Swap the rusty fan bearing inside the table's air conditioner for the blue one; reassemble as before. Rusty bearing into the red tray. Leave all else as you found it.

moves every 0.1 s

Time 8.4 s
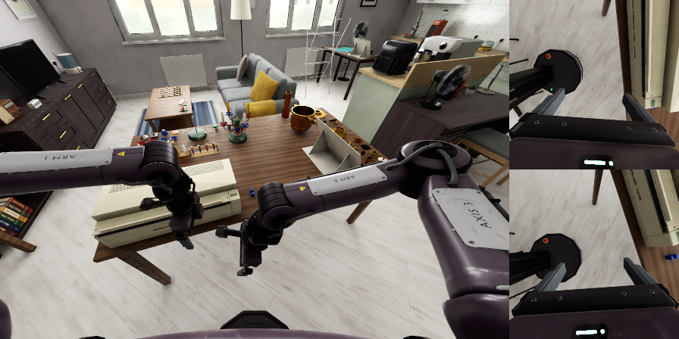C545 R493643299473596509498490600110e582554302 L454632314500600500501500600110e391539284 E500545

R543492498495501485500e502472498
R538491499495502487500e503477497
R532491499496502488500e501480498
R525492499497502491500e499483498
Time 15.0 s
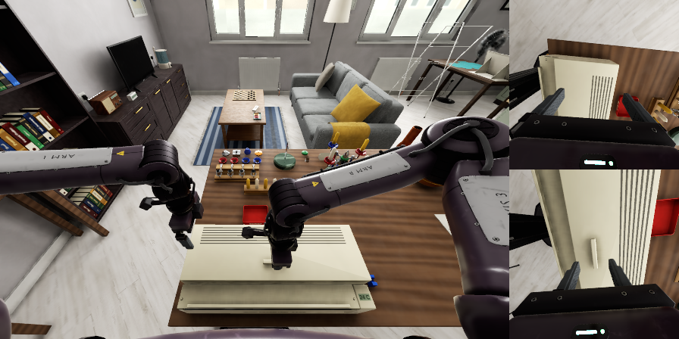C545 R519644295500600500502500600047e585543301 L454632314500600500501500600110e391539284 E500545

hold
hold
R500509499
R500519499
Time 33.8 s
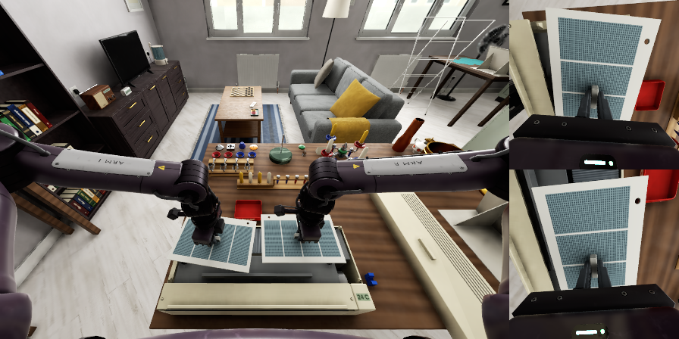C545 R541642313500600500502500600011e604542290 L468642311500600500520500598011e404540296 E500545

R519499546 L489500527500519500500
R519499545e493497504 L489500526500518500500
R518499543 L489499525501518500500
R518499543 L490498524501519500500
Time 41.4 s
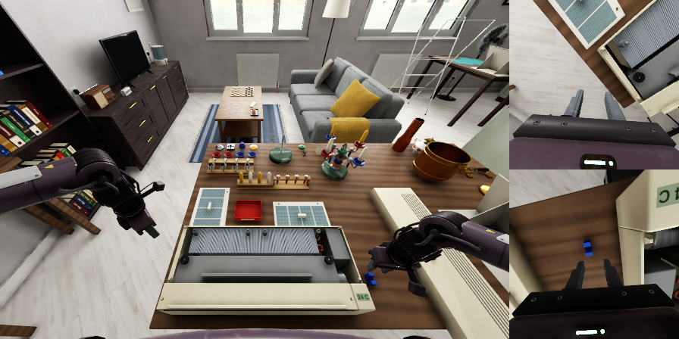C545 R606666289500600500401500511036e632555233 L417637315500600500570500428040e374544260 E500545

R506509492500494500500
hold
R499500499 L499500499
hold
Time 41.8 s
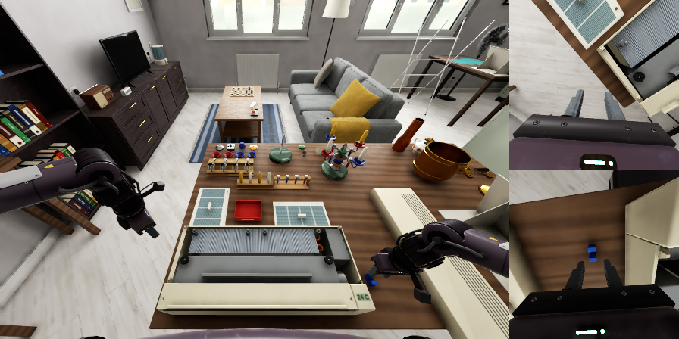C545 R608668287500600500400500506036e632556232 L417637315500600500569500428040e374544260 E500545

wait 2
R500499499
hold
L499500501
hold
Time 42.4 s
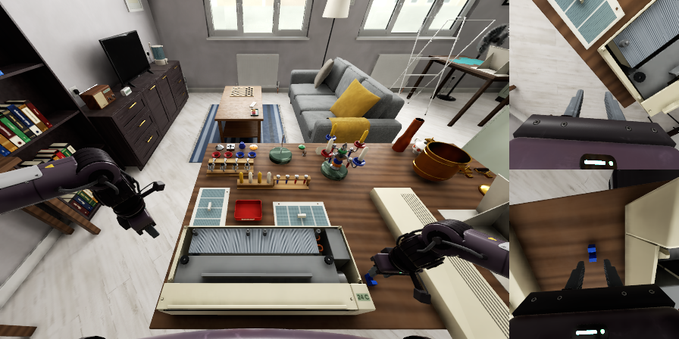C545 R608668287500600500400500506036e632556232 L417637316500600500569500428040e375544261 E500545

hold
hold
R501508498
R502518497
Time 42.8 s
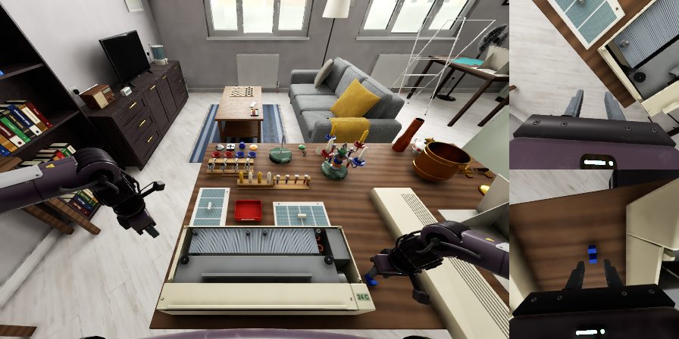C545 R608670287500600500400500506036e632556233 L417637316500600500569500428040e375544261 E500545

R502524497501499500500
R502525498e498504516
R501523498e498507516
R500518499500500500500e498507514 Le499502501
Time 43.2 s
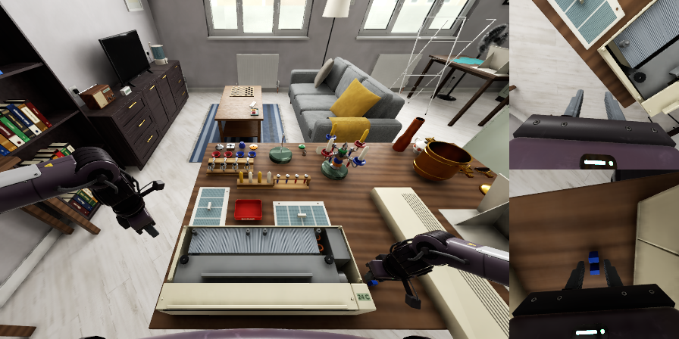C545 R609681286500600500400500505036e631556239 L417637316500600500569500428040e375543260 E500545

R500510500e498504509
R499503498
hold
R499499500500500500464
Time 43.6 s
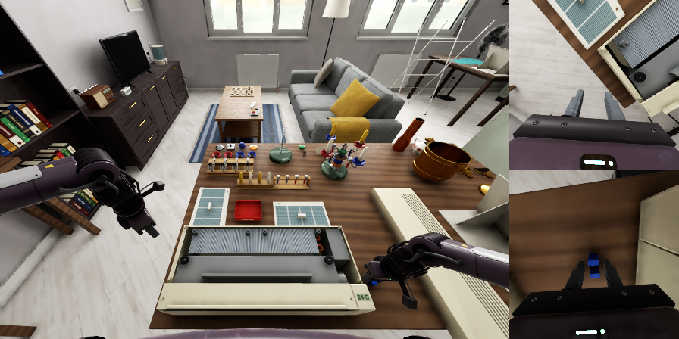C545 R609683286500600500400500505036e631558241 L417637316500600500569500428040e374544260 E500545

hold
hold
R500499499
hold
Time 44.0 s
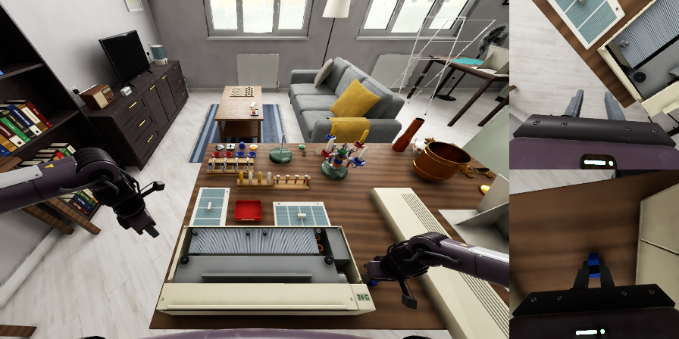C545 R609683286500600500400500505018e631558241 L417637316500600500569500428040e375544260 E500545

hold
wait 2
R500488499
R499475499
R496462499
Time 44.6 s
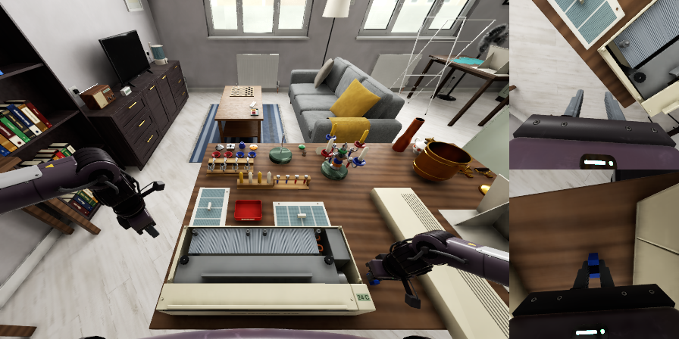C545 R609678286500600500400500505017e632557237 L417637316500600500569500428040e374544260 E500545

R490454501
R481453503
R473455504
R467459505
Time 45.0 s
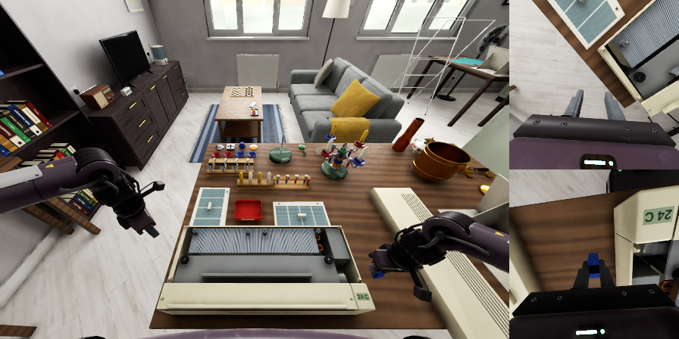C545 R601658288500600500400500505017e632554230 L417637316500600500569500428040e374544261 E500545

R463463506
R457472507500499500500
R452482508
R449490508
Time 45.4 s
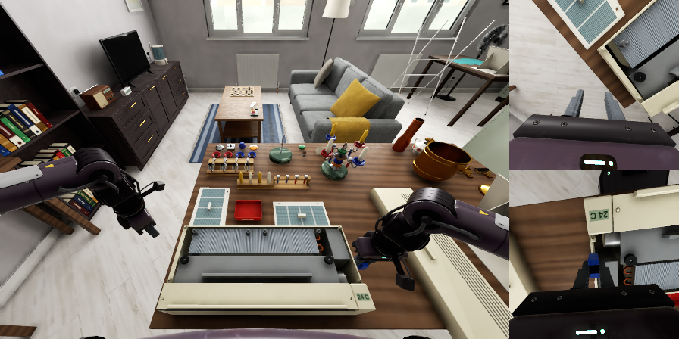C545 R583646292500600501400500505017e631554242 L417637316500600500569500428040e375544261 E500545

R448494508e485499558
R448497509
R447499509500499500500e472497562
R447501508e465491560 Le501499502
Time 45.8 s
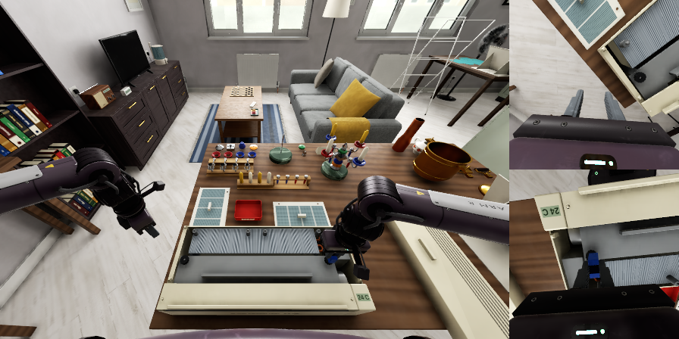C545 R560645296501600500400501504017e623554267 L417637316500600500569500428040e375544260 E500545

R448500509e459487556
R448500508e456486550
R448501508e450490545
R448501509e450496538
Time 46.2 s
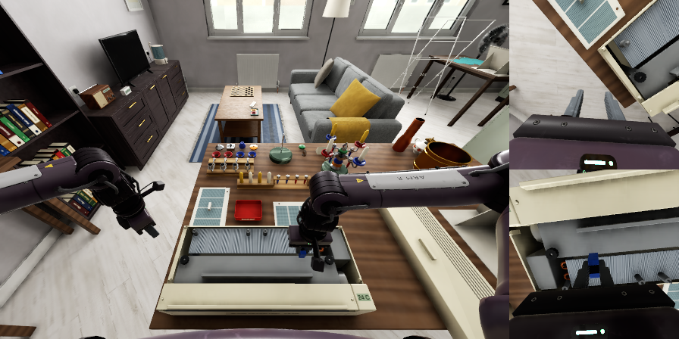C545 R538645301501600500400501504017e604548290 L417637316500600500569500428040e375544260 E500545

R448500509500499501500e450501531
R448500508
R449501508e447498521
R449501508e445493516
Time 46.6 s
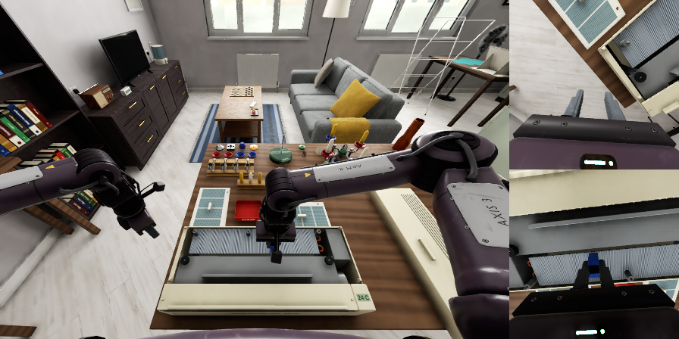C545 R517646305501600500400501503017e582549303 L417638315500600500569500428040e375544260 E500545

R449501509e447498512 Le502501503
R449502508500499500500e450504508
R452504508
R465509505
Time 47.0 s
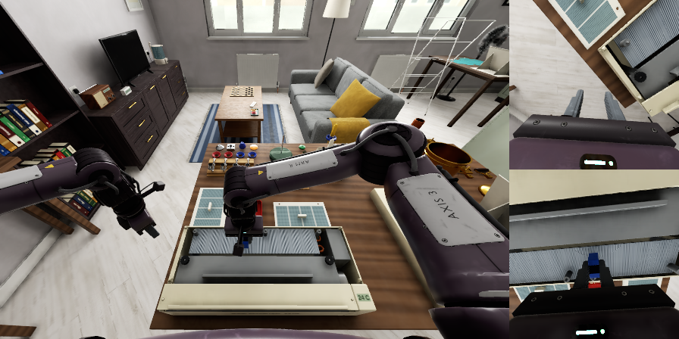C545 R492648310501600499400501502017e559549307 L417638315500600500569500428040e375544260 E500545

R478510503
R491507501
hold
hold
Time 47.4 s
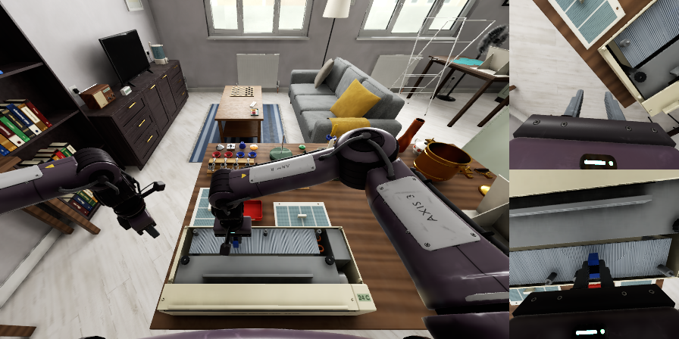C545 R486651311501600500400501502017e553552306 L418638315500600500569500428040e376544260 E500545

R501499499
hold
hold
hold
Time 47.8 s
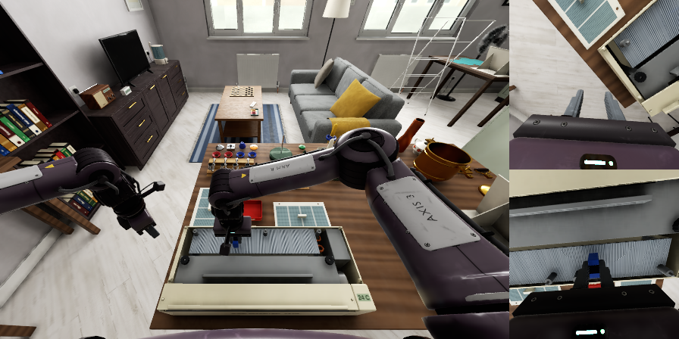C545 R486651311501600500400501502017e553552307 L417638315500600500569500428040e376544260 E500545

hold
R503500499
hold
hold
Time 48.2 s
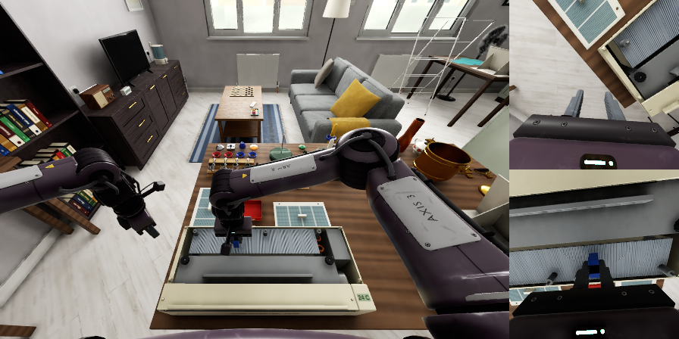C545 R486651311501600500400501502017e553552307 L417638315500600500569500428040e375544260 E500545

hold
R501505499
R501510499
R501512499
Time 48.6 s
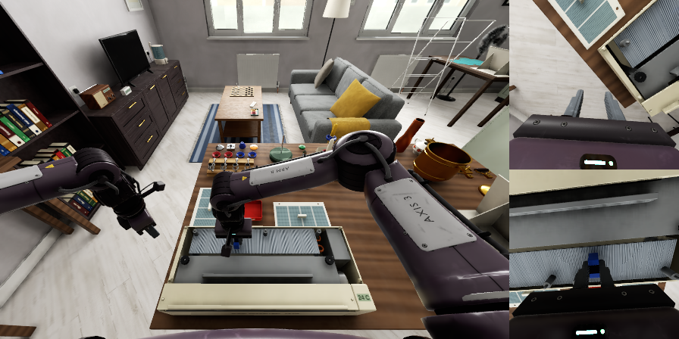C545 R486653311501600499400501502017e553553307 L417638315500600500569500428040e375544260 E500545

R501510499501500501519
R501506499
hold
hold
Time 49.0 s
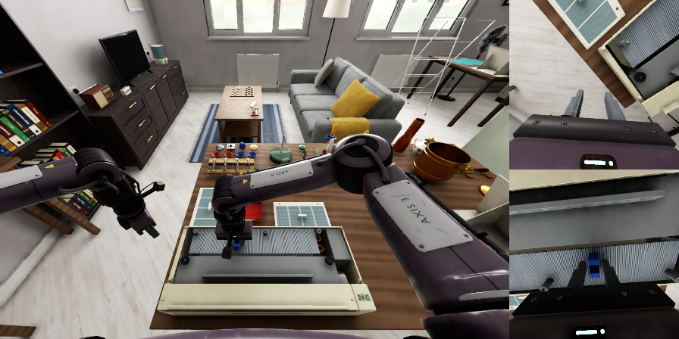C545 R486656311500600500400500502036e553555307 L417638315500600500569500428040e375544260 E500545

hold
hold
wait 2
R501489499
R502477497500500500494
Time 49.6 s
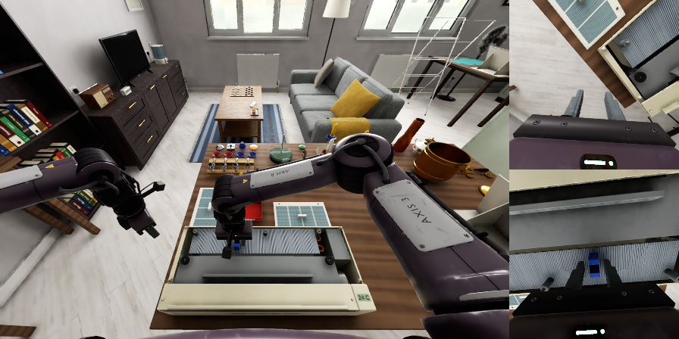C546 R486655311500600500400500502036e553554306 L417638315500600500569500428040e375544260 E500545

R505468490500504500500e506476500
R508466480500510500500e507472499
R512477472500514500500e509481499
R514490467500517500500e508488499
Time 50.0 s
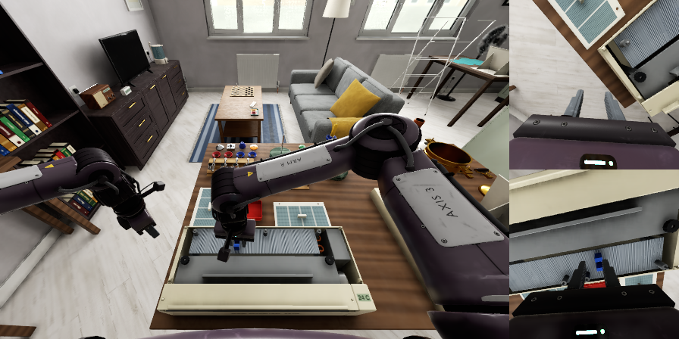C545 R489643305500600501401500512030e557544306 L417638315500600500569500428040e375543260 E500545

R514495465500518500500e505494499
R514496465499518500500e507499500
R514496465499518500500e503493499
R514497465500518500500e501490499
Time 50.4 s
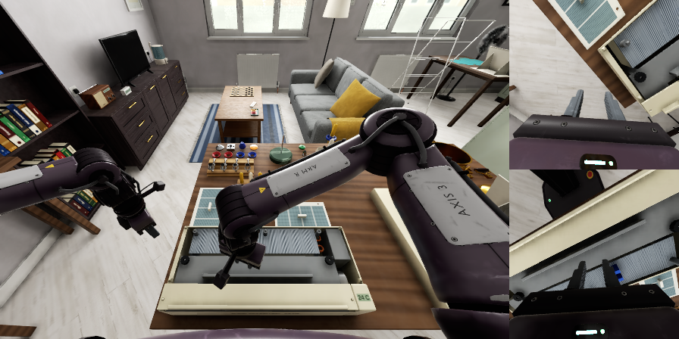C545 R494641290500600500408500538030e560541306 L417638316500600500569500428040e375544260 E500545

R515496465500518500500
R514496465500518500500
R514496465500518500500e496501500
R514497467500518500500e491491498
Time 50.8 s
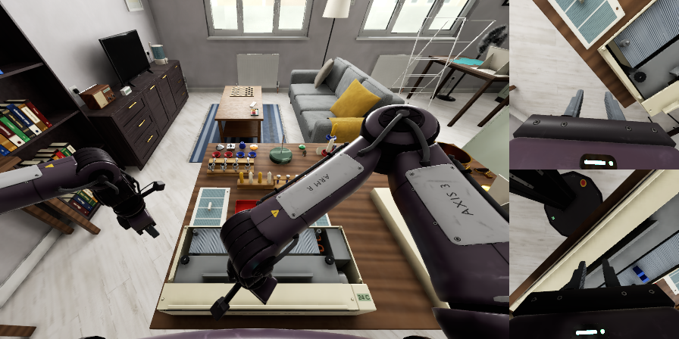C545 R501639273500600501423499564030e559541306 L417637316500600500569500428040e375544260 E500545

R511497473500514500500e490491498
R509498480499512500500e496498499
R505499489499516500500
R502500496500522500500
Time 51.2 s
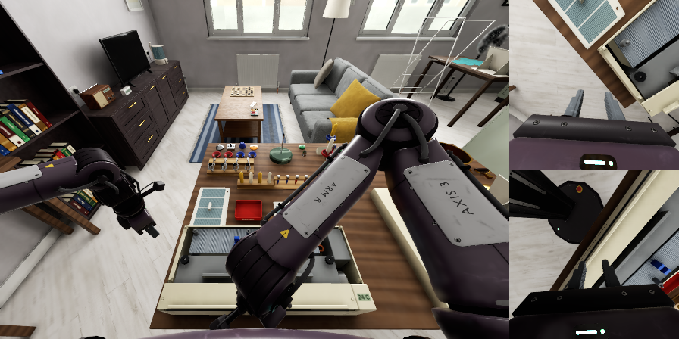C545 R504638265500600500440500580030e557539306 L417637316500600500569500428040e375544261 E500545

R501499499500533500500
R501499499500541500500e502502501
R501500499500537500500
R501500499500527500500e501500500
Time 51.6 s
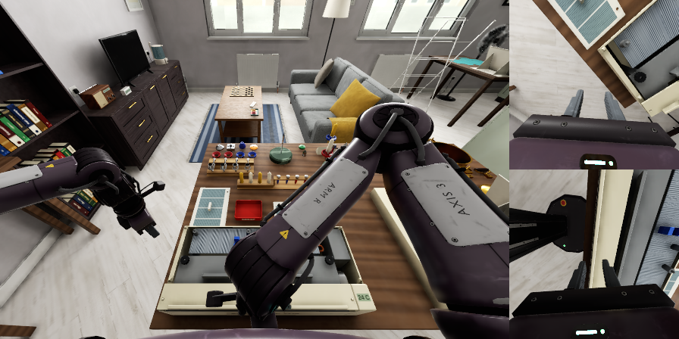C545 R504638265500600500489500599030e557541306 L417637316500600500569500428040e375544260 E500545

R501500499500514500500
R501499499500505500500
hold
hold
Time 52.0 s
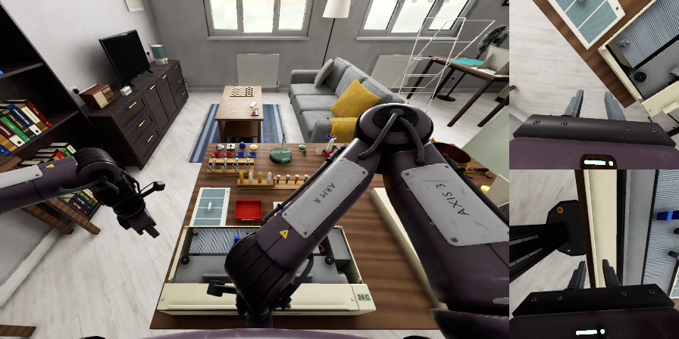C545 R504638265500600500502500600030e557540306 L417638316500600500569500428040e375544260 E500545

R501500499
hold
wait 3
R501509499
R501518499
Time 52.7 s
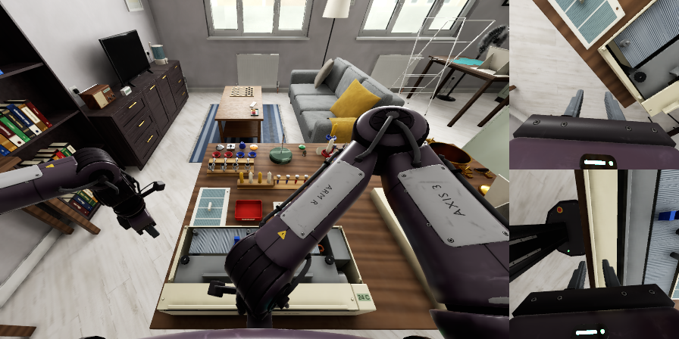C545 R504641265500600500502500600030e556541306 L417637316500600500569500428040e375544260 E500545

R501524499
R500525499
R501523499
R501519498
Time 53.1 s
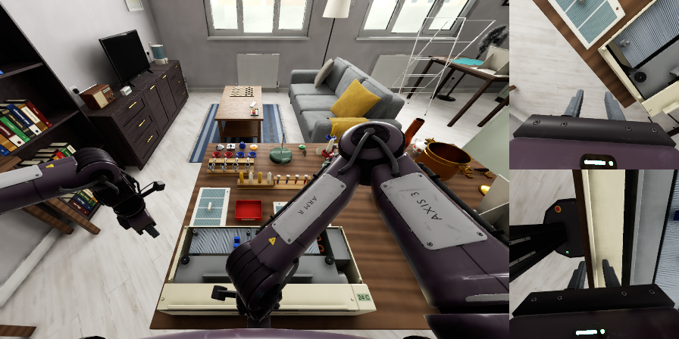C545 R504651265500600500502500600030e554549307 L417638316500600500569500428040e375544260 E500545

R501510499
hold
hold
R501500499500499500470
hold
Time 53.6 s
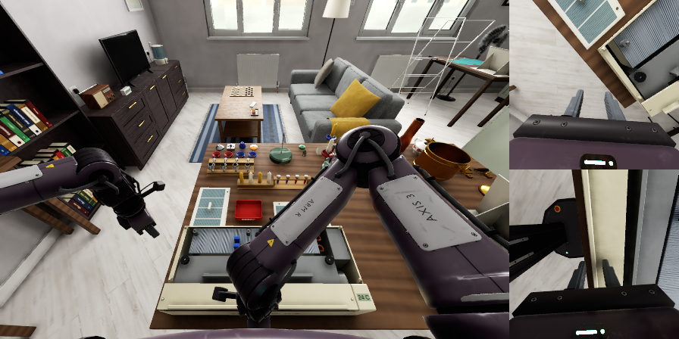C545 R504653265500600500501500600030e554551307 L417637316500600500569500428040e375544260 E500545

hold
hold
hold
R501499499
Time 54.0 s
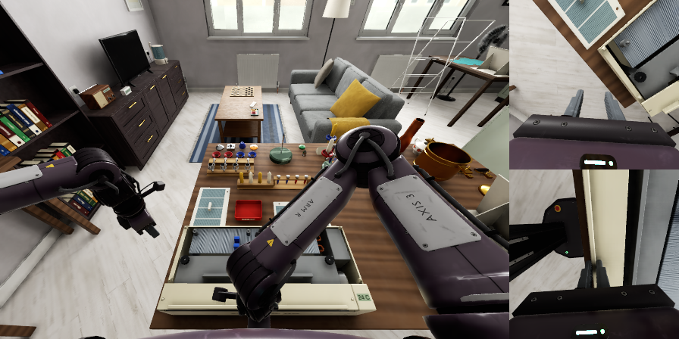C545 R504653265500600500501500600008e554551307 L417638316500600500569500428040e375544260 E500545

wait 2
R501491499
R503483500500501500500
R512475503500504500500
R524473508500508500500e535476498
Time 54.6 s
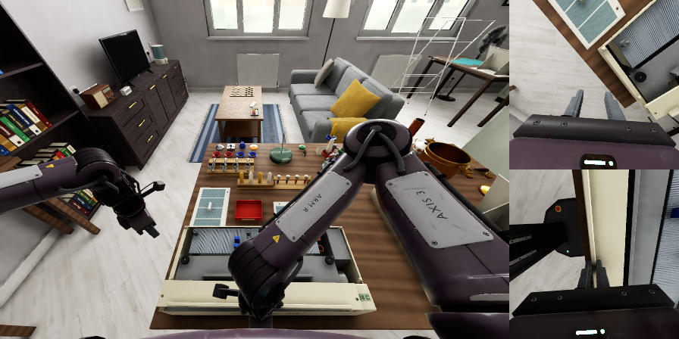C545 R505648265501600500503500600007e558547307 L417638316500600500569500428040e376544260 E500545

R537481514500512500500
R547492517500515500500
R552497518500517500500
R552497519501517500500
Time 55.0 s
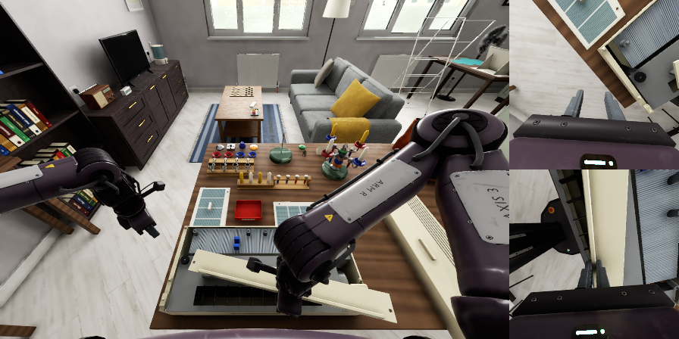C545 R525642273500600500526500597007e584541301 L417638316500600500569500428040e375544260 E500545

R551498519501517500500
R551498519500517499500e566505454
R551499519500517499500e561507447
R551499519500518500500e553506441
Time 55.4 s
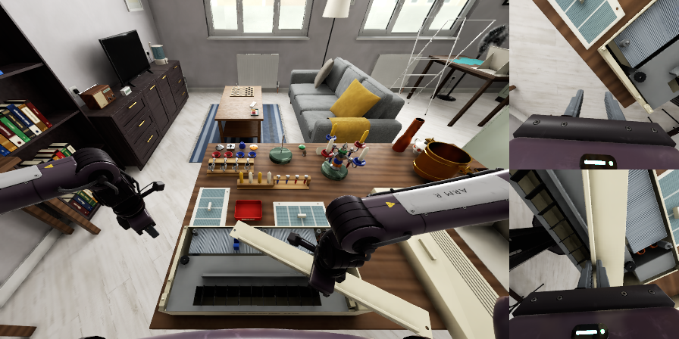C545 R546641281500600500549500587007e614542280 L417637316500600500569500428040e375544260 E500545

R552499519500518500500
R552499519500517499500
R551500519501517499500
R550500519501518499500
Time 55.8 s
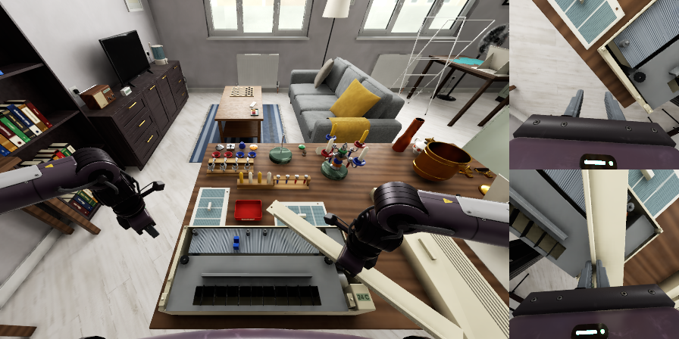C545 R566641288500600500568501573007e628547254 L417637316500600500569500428040e375544260 E500545

R551501519500518499500
R550503519500517499500
R549510519500516500500
R547516518500516500500
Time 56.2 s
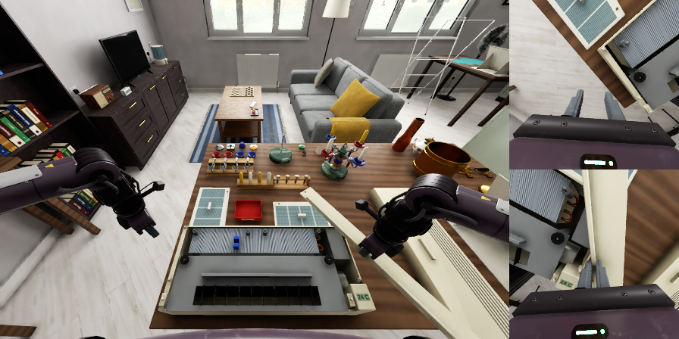C545 R591643298499600499586501550007e631552241 L417637316500600500569500428040e375544260 E500545

R545522517501516499500
R543526516501515499500
R541530515500514499500
R539532515500513499500e497504517 Le501499503
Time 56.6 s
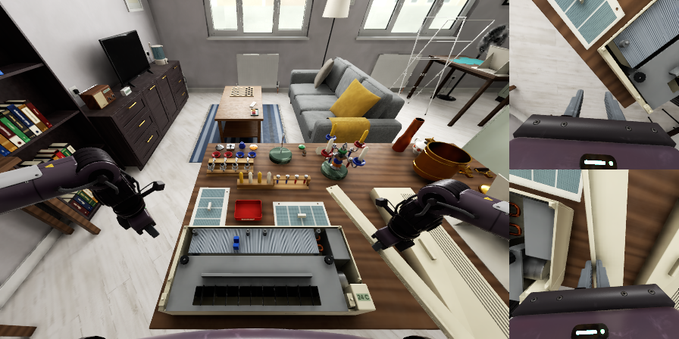C545 R611655305500600499596501529007e631553243 L417637316500600500569500428040e374544260 E500545

R538533515501513499500
R538533514501513500500
R538532515501513500500
R536531514500512499500
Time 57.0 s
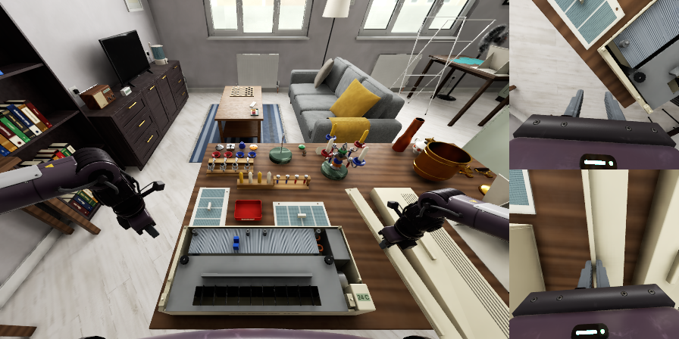C545 R628670311499600500600501509007e629556252 L417637316500600500569500428040e374543260 E500545

R527527511500509499500
R516521507501506500500
R507510502
hold
